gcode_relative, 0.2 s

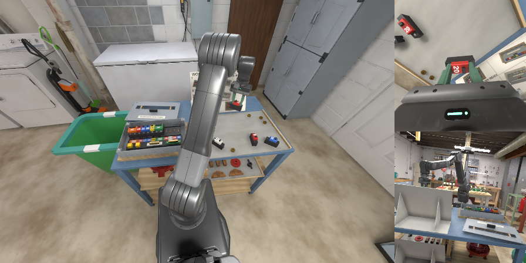R 544 -387 181, 0 -1 -100, 64 77 -1, 39. Camera -90 -16 667, 66 -12 -74, -18 -98 0

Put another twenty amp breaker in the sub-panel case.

G91 G1 X-3.9 Y56.0 Z0.0 A-0.1 B0.0 C-6.7 S1.2
